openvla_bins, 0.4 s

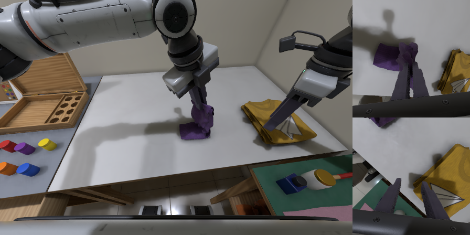R 295 10 365, 0 64 77, 71 -54 46, 47. L 82 -43 393, 33 47 82, 75 -66 7, 7. Base. Head 0 50. Camera 1168, 0 -64 -77

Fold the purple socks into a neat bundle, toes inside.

128 128 128 128 128 128 93 128 131 131 132 133 124 9 128 128 128 128 128
